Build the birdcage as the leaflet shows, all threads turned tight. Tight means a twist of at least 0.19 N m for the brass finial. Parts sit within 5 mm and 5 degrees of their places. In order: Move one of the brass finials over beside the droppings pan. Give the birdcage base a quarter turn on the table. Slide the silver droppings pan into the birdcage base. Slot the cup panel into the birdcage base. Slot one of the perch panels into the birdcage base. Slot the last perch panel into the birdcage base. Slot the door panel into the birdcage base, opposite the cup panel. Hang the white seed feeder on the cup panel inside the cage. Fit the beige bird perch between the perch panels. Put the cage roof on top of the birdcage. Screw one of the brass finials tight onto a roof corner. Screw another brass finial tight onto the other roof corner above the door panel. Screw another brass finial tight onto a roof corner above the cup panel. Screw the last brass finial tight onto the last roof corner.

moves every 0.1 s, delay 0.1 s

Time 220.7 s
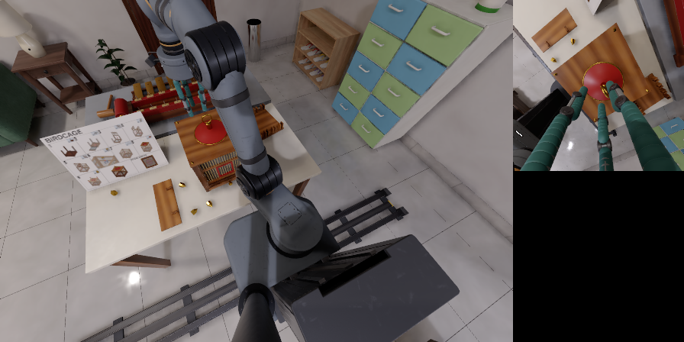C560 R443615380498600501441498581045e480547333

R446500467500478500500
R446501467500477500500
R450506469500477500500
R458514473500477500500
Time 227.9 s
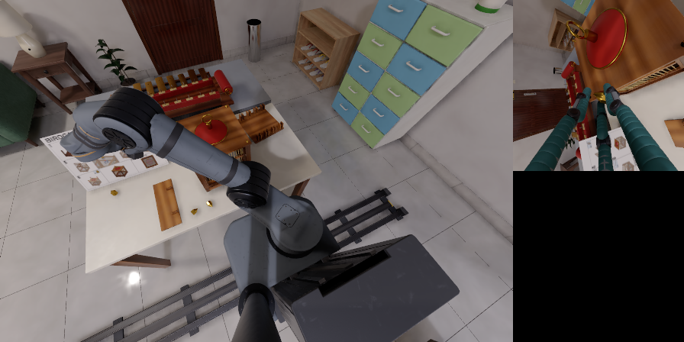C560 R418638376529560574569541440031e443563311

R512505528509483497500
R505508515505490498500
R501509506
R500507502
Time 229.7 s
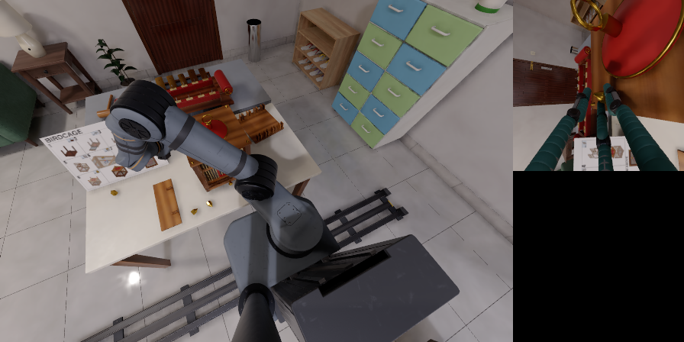C560 R422646387513550586582543462031e448563316

R500503497
R500503498500500500500
hold
R500501500499500500513
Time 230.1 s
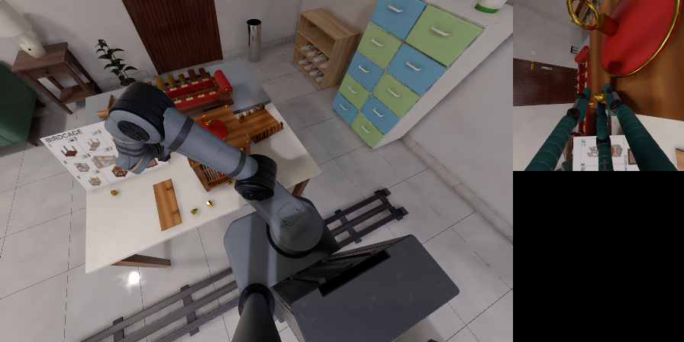C560 R422646386513550586582544463031e447563315

R500499501496500500500
R500496501493500501500
R501496501488500502500
R501499500482500503500
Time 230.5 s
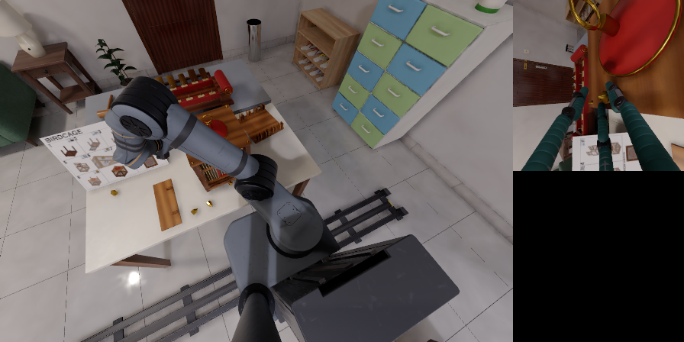C560 R422646385512556582582541459044e449561316

R501502501477500503500
R500503501474500504500
R500503500472500504500
R500503500471500504500
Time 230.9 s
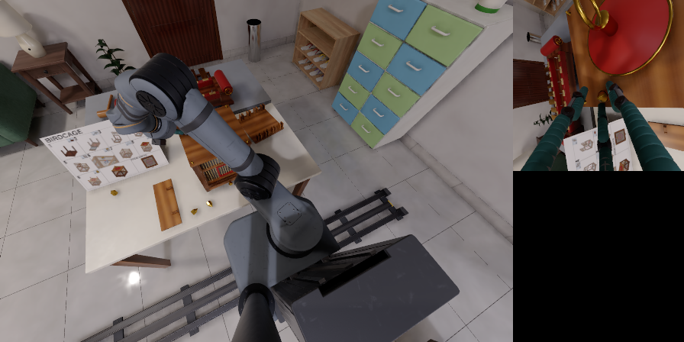C560 R422646386509581558580529447044e459555322

R499503500471500505500
R499503500472500505500
R500503499475500504500
R500503498479499503500
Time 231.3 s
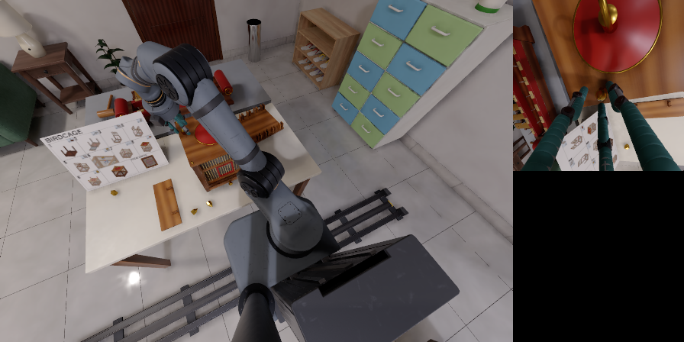C560 R422647386503598521578511438044e464557335

R500503498484499502500
R500503499490500502474
hold
hold
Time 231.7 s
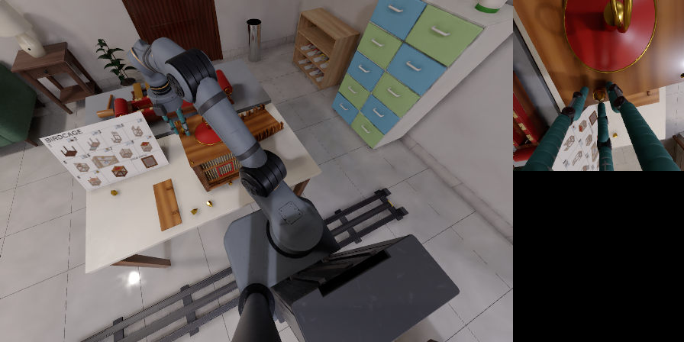C560 R422648385500600500578500438039e464563345

R500500500500500500500
R500500500
hold
hold
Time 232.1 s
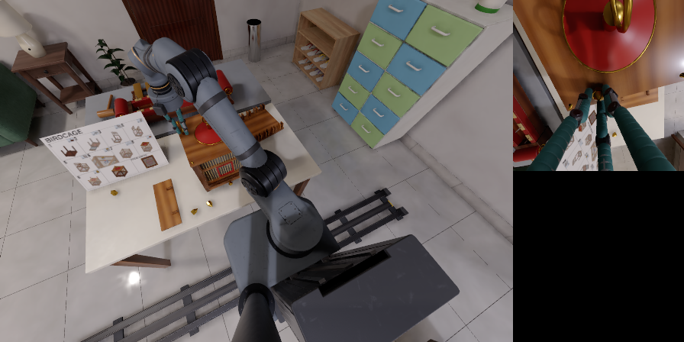C560 R422648385500600500578500438024e464564346

R500500500500500500492
hold
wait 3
R500498500
R500494500
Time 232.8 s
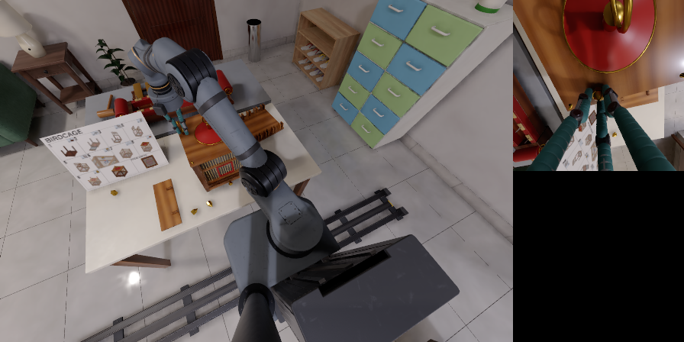C560 R422648385500600500578500438024e464564346

R501488500
R505482499
R514470497
R524459495
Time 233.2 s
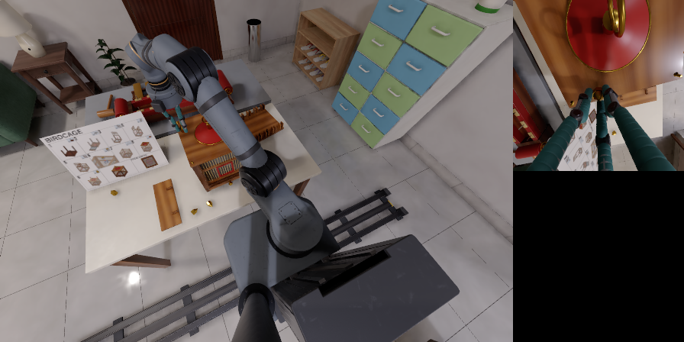C560 R422644385499600500578501438024e465562345

R532453493
R537455491499498499500
R542464490499495499500
R547475490499493499500
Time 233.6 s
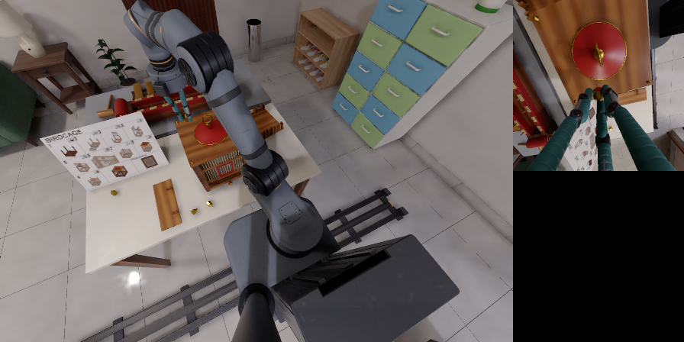C560 R435625382499600501579501439024e476552340

R553486488499490499500
R558495487499487499500
R558504487499485499500
R555513487499485499500
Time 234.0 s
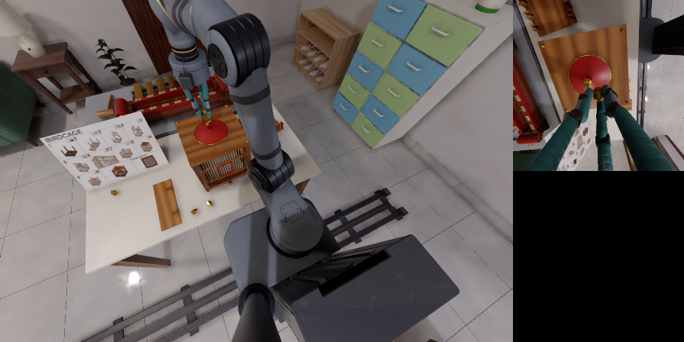C560 R457618377499600501587501451024e495543331

R548525489499485499500
R543535490500485499500
R537541492500486499500
R531541493500487499500
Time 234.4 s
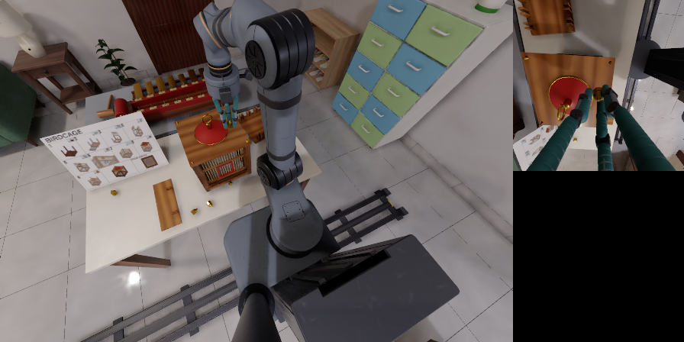C560 R478628372499600500596501472024e510540325

R523532495500491500500
R514520497500494500500
R507509498
hold
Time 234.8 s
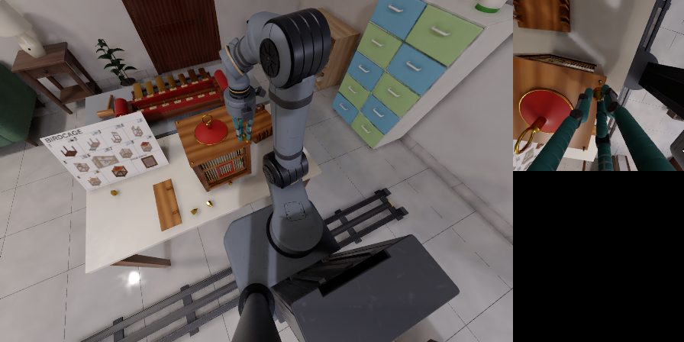C560 R488642370500600500599500486024e514540325

hold
hold
hold
R501501501
R502502502
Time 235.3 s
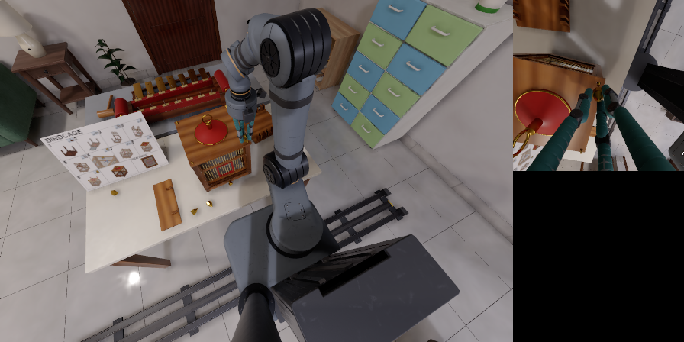C560 R489643369500600500599500487024e514540325

R503502503
R504502503
R504502503
R503503503
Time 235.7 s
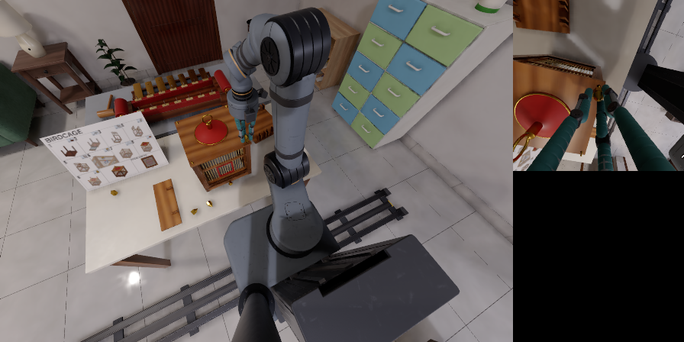C560 R490644371500600500599500486024e515540327

R502504502
R502504501
R501505500
R500505500
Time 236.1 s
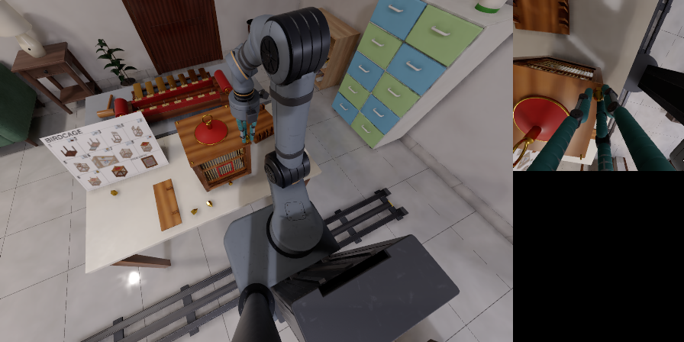C560 R491646371500600500599500486024e515540328

R500499500
hold
hold
hold
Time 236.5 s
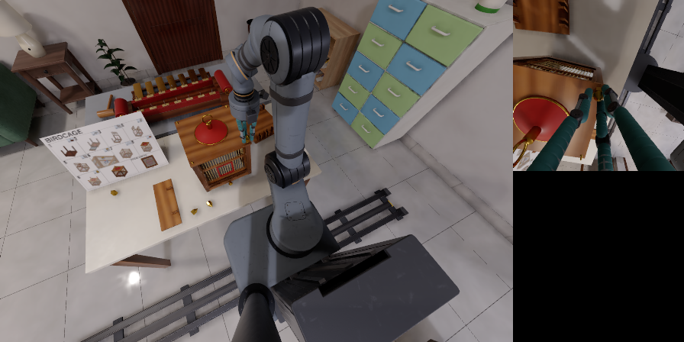C560 R491646371500600500599500486024e515540328

hold
hold
hold
R501501501
hold
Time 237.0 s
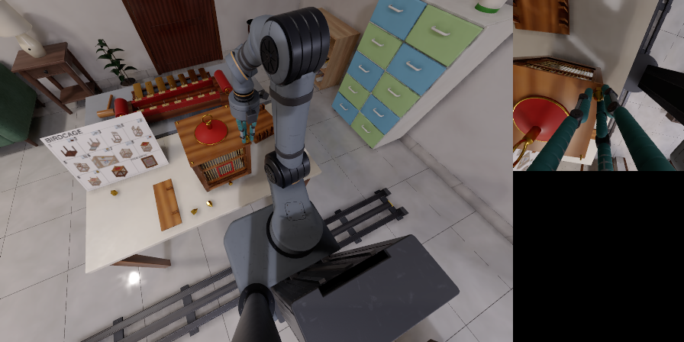C560 R491646371500600500599500487024e515540328

R500502501
R500502500
hold
R501500499
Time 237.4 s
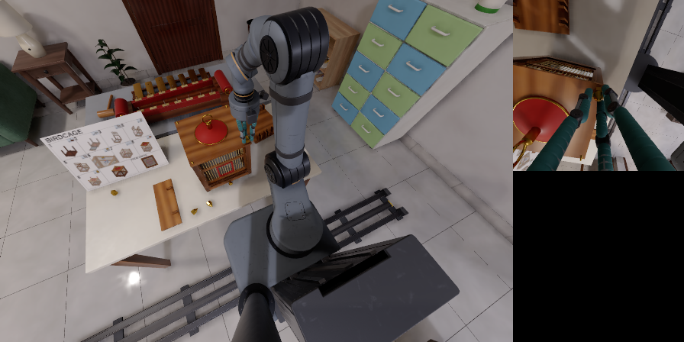C560 R491646371500600500599500486024e515541328

R502500499
R503501500
R503502501
R503502502
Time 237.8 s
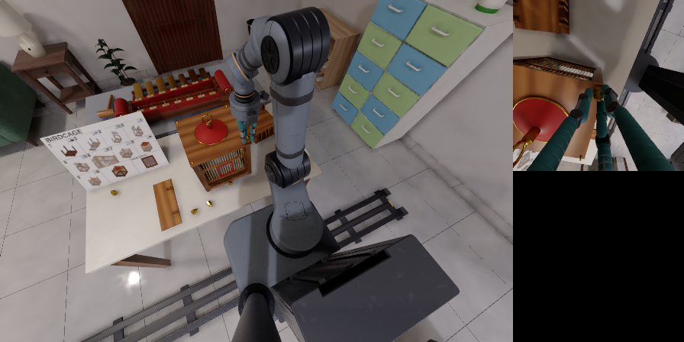C560 R491646371499600500599501487023e515540328

R502501502
R501501503
R500501503
R499501502
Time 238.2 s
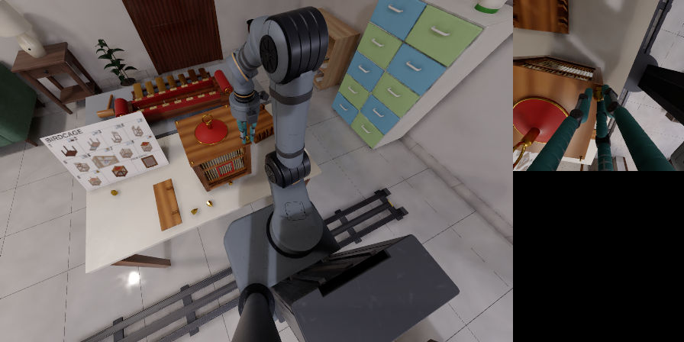C560 R491647372500600499599500487023e515541329

hold
hold
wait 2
R500501501
R500501501501507500490
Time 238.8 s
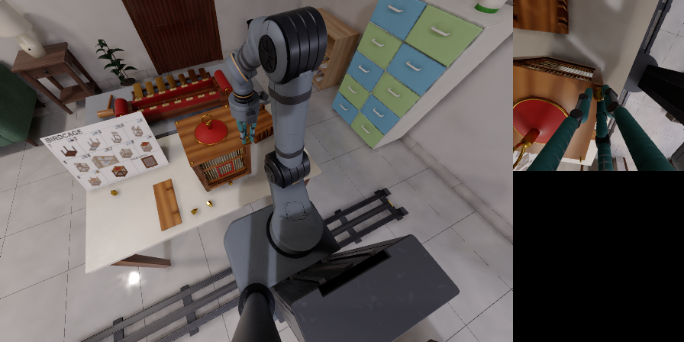C560 R491647372500600500599500486023e514541329

R500500501500522500500
R500500501500537500500
R499501501500546500500
R499501501500550500500
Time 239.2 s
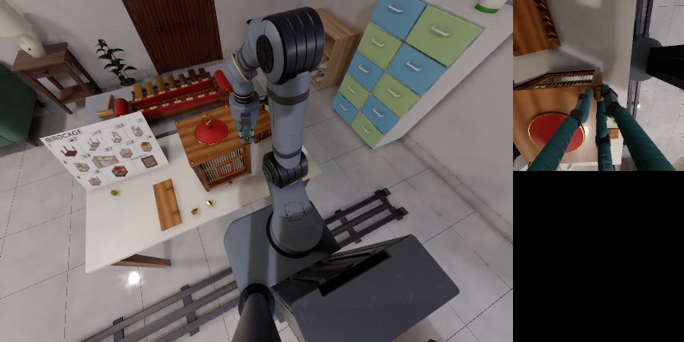C560 R491647372500600500586500449023e513541329

R499501501500552500500
R499501501500552500500
R499502501500552500500
R499502501500551500500
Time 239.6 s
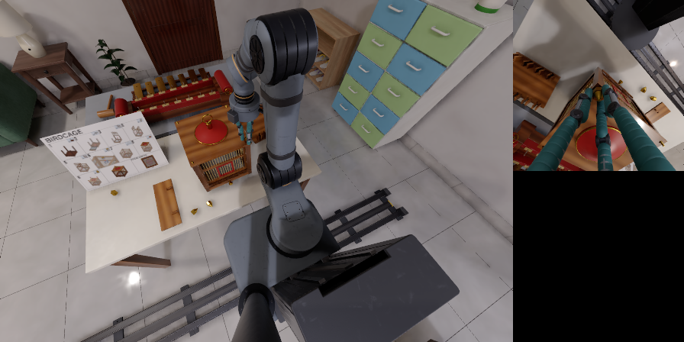C560 R491648372500600500526500403023e510540328

R499501501500551500500
R499501501500552500500
R499501501499552500500
R499501501499552500500
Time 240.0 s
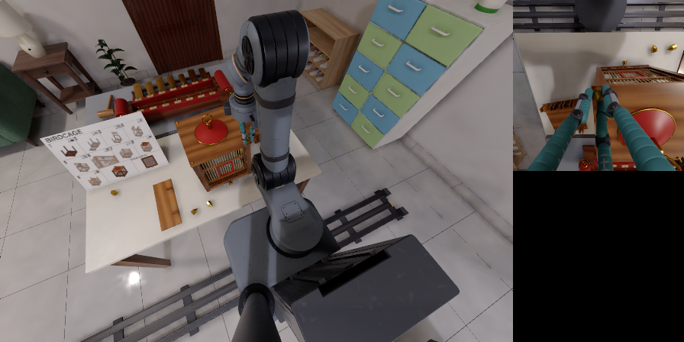C560 R491648372500600500451500413023e507540326

R499501501500552500500
R498502501500552500500
R498501501500552500500
R498501502500552500500
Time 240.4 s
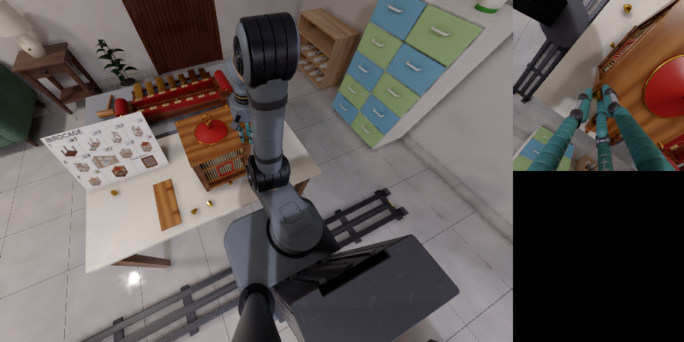C560 R491648372500600500404500472023e504541325

R499501502500552500500
R499501502500552500500
R499502502500552500500
R499501502500552500500
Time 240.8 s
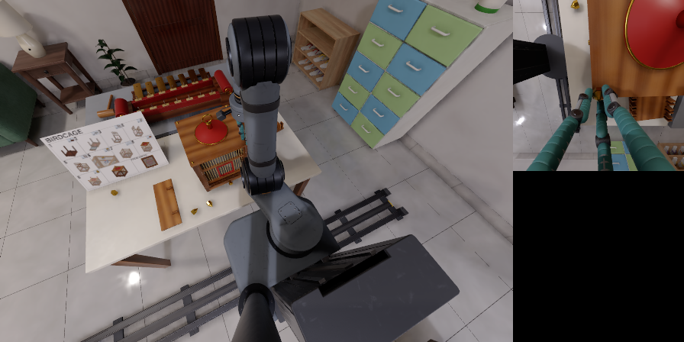C560 R491648372500600500412500547023e500541324

R499501502500552500500
R499501502500552500500
R499501502500552500500
R499502502499552500500
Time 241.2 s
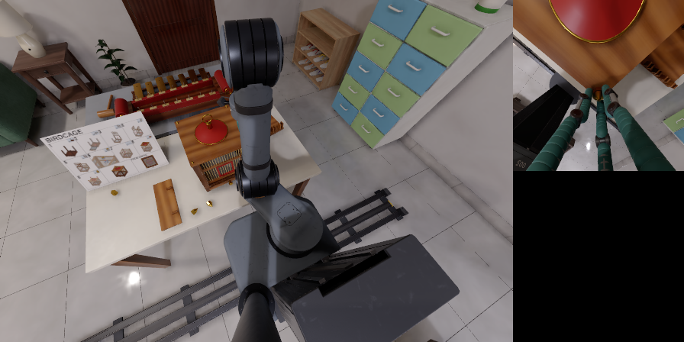C560 R491648371500600500471500596023e498541323

R499501502499552500500
R499501502500552500500
R499502502500552500500
R499501502500551500500
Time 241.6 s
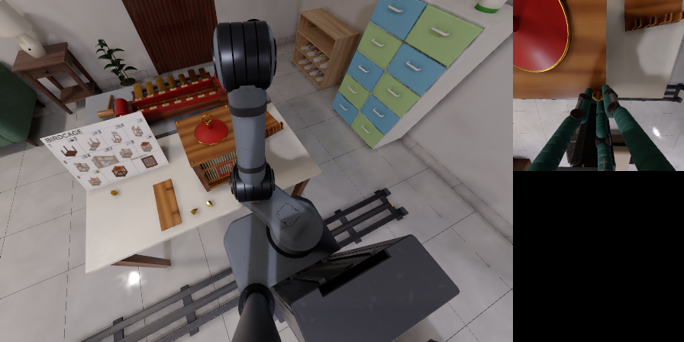C560 R491648371500600500547500589023e495542323

R499501502500552500500
R499501502500549500500
R499501502500545500500
R499502502500534500500
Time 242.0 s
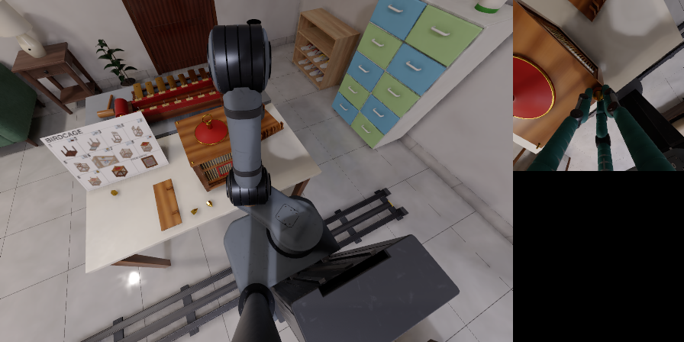C560 R491648372499600500594500534023e493542322

R499502502500517500500
hold
hold
R500501501500481500510
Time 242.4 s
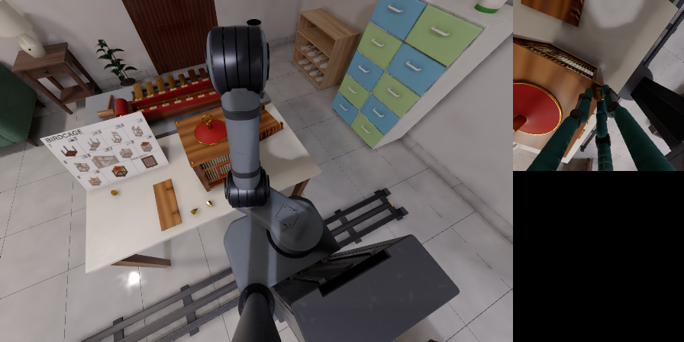C560 R491648372500600500599500511023e493543322

R500500500500461500500
R500500500500449500500
R500500500500444500500
R500500499500442500500
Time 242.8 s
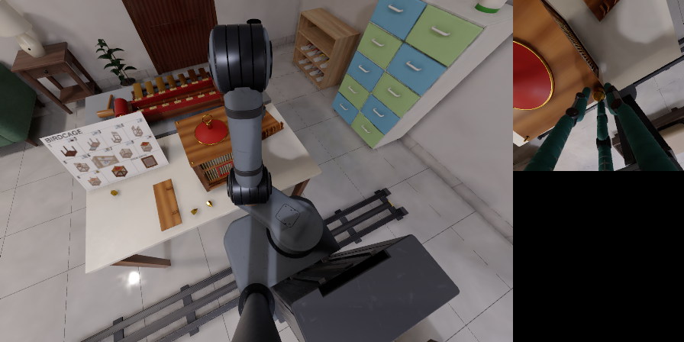C560 R491648371500600500577500564033e494542322

R500501500500441500500
R500501500500441500500
R500500500500441501500
R500500500500441501500
